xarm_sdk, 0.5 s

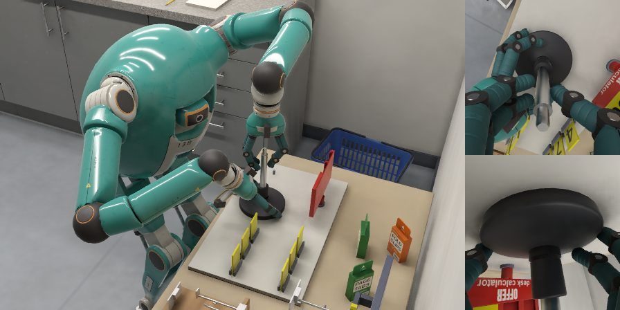R 469 -111 33, 17 62 -76, -93 35 7, 97, tips 0 -63 146, 12 64 147, -12 39 146. L 468 -111 150, 0 0 -100, 78 63 0, 17, tips 0 17 145, 12 -16 146, -12 -16 146. Base. Camera 1061 -1018 985, -48 64 -60, 79 61 0
right.set_servo_cartesian([469.4, -111.5, 33.1, 174.7, 39.9, -113.9])
right.set_gripper_position(657)
right.move_thumb(0.0, -62.7, 145.6)
right.move_index(11.5, 64.3, 146.9)
right.move_middle(-11.5, 39.4, 146.4)
left.set_servo_cartesian([467.7, -111.1, 150.0, -179.9, 0.2, 128.9])
left.set_gripper_position(112)
left.move_thumb(0.0, 17.4, 145.0)
left.move_index(11.5, -16.2, 146.5)
left.move_middle(-11.5, -16.4, 146.5)
base.move(0.0, 0.0, 0.0)

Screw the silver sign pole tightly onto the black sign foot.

right.set_servo_cartesian([469.1, -111.2, 32.3, 175.4, 39.7, -113.4])
right.set_gripper_position(558)
right.move_thumb(0.0, -40.1, 147.5)
right.move_index(11.5, 50.9, 149.0)
right.move_middle(-11.5, 25.9, 144.4)
left.set_servo_cartesian([467.8, -110.8, 150.2, -179.7, 0.2, 146.3])
left.set_gripper_position(82)
left.move_thumb(0.0, 14.4, 145.1)
left.move_index(11.5, -12.2, 146.5)
left.move_middle(-11.5, -12.4, 146.5)
